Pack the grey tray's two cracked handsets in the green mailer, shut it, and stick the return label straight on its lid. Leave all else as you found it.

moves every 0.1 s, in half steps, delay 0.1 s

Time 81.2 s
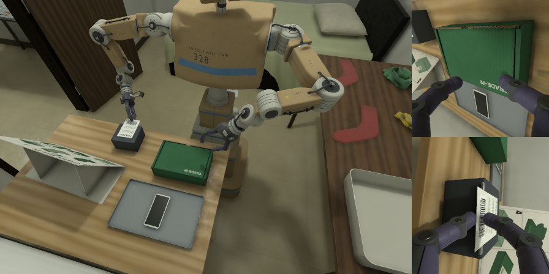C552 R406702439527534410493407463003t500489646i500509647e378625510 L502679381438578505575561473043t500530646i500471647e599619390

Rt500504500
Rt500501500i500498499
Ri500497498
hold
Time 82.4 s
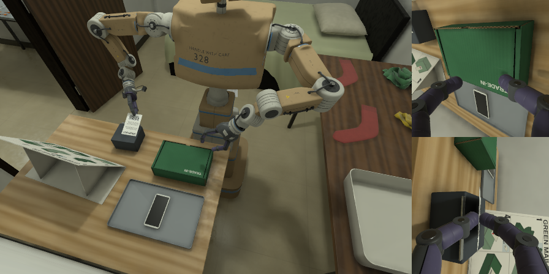C552 R417691436525530408493406468000t500491646i500506646e377620512 L502679381438578505575561473043t500530646i500471647e599619390

R592486436484502504500e507576450 L503498503500500503500
R590488435482502504500
R593486435479504504500 L504496501
R590484435482504504500
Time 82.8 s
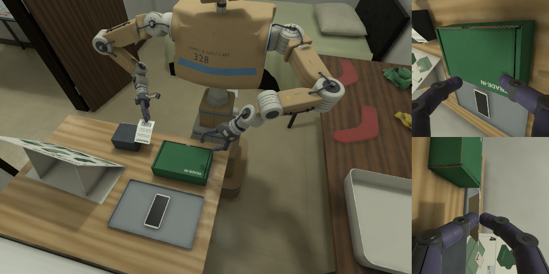C552 R433689423523519405496402480000t500491646i500506646e381639501 L503679381437578505574562473043t500530646i500471647e600620390

R592482433484504504500
R589484436487502504500
R592488433490502501500e561578450
R589492433493502501500e566568448
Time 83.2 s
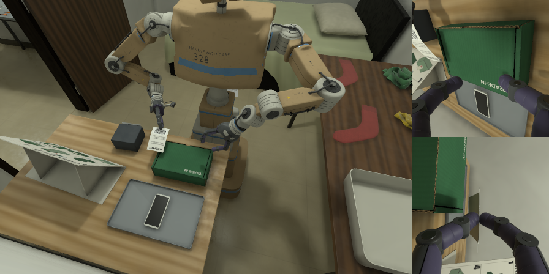C552 R453686408521509403497401490000t500491646i500506646e393657490 L503679381437578505574562473043t500530646i500471647e600620390

R588496435496502501500e569558442
R578496442496500501500e564544445
R564498453
R538498473
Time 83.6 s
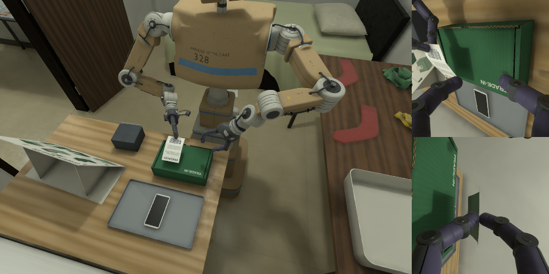C552 R469686395520506402498400493000t500491646i500506646e407668479 L503679381437578505574562473043t500530646i500471647e600620390

R518498490500500500500
hold
Ri500498499
hold
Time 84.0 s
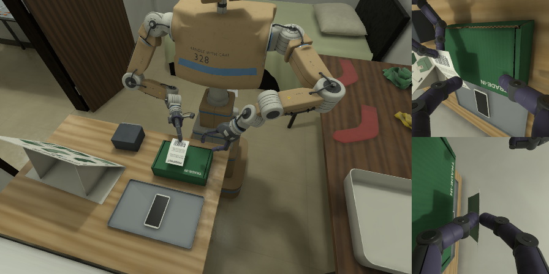C552 R471686394520506402498400493000t500491646i500506646e409669478 L503679381437578505574562473043t500530646i500471647e600620390

hold
hold
R499498501
hold
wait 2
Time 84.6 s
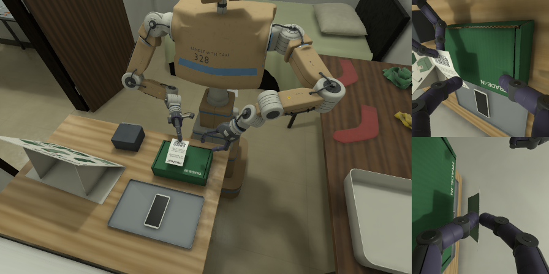C552 R471686394520506402498400493000t500491646i500506646e409668478 L503679381437578505574562473043t500530646i500471647e600620390

R500506503501500499500 L469500494
R500514503503500500500 L436504485
R499522504504500499500 L411508479
R499524504507500499500i500499500 L402510476
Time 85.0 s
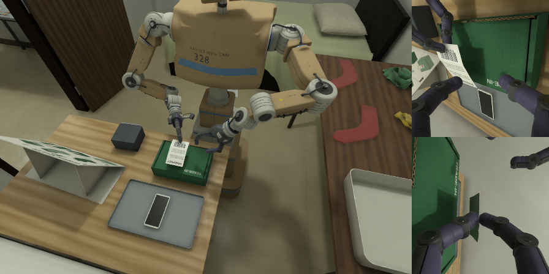C552 R471690394520508402497400491000t500491646i500506646e409669478 L489681378437578506574562473043t500530646i500471647e588620388

R500520503517500497500 L402516482
R501514501527500493500 L404522489
R501510501534500491500 L405528493
R501508501533500493500e477476477 L414530493
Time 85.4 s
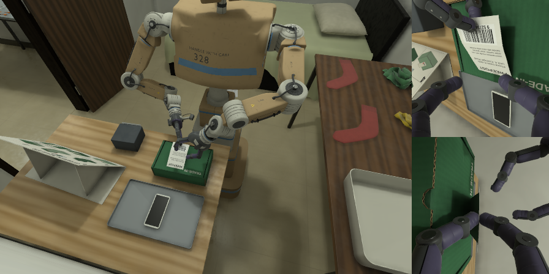C552 R471694394520524405493404474000t500491646i500506647e407667477 L471685375437578506574562473043t500530646i500471647e565621391

R501504501523500494500 L442538496
R501502501511500497500 L472542500
L493536501
L501528501
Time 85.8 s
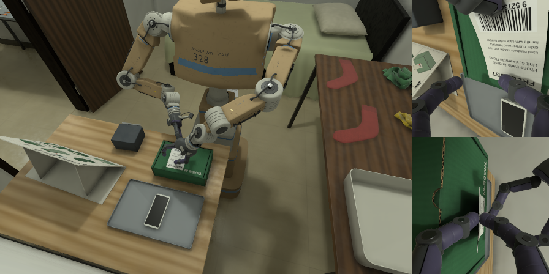C552 R471695394521533408491407464000t500491646i500506647e405665475 L462694374437578506574562473043t500530646i500471647e553625396

L503520500
L501516501
hold
L501508504t500507502
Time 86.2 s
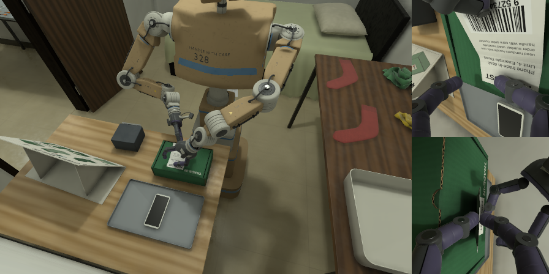C552 R471695394521533408491407464000t500491646i500506647e405665475 L462697374437578505574561473036t500524644i500471647e552626397

Lt500509503
Lt500511503
Ri500498499 Lt500512503
Lt500513503
R503496500 Lt500514503
Lt500515503
